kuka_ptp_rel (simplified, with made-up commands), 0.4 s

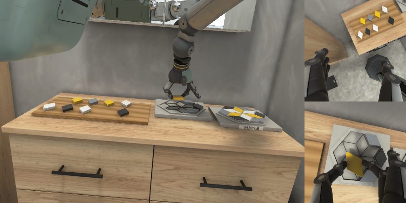R joints 100 48 -127 91 -43 -15 -150, 667 -352 81, 46 -7 -89, 15 -98 16, 35, tips 0 -29 145, 23 84 143, 0 23 146, -23 86 142. L joints -53 107 85 144 -84 11 -138, 425 264 333, 41 -13 -90, -51 -85 -11, 126, tips 0 76 145, 23 -74 147, 0 -74 147, -23 -74 147. Torso joints 816. Base. Camera -208 -209 315, 96 -4 -29, -2 -100 7

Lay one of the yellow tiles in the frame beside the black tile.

R: PTP_REL {A1 4.11, A2 3.31, A3 -10.26, A4 -3.31, A5 10.78, A6 8.74, A7 -19.99}
R: GRIP(20.0)
R: SET_index({index_x 0.0, index_y -1.2, index_z 0.0})
L: PTP_REL {A1 -0.12, A2 -0.11, A3 -0.09, A4 -0.06, A5 0.06, A6 -0.14, A7 -0.17}
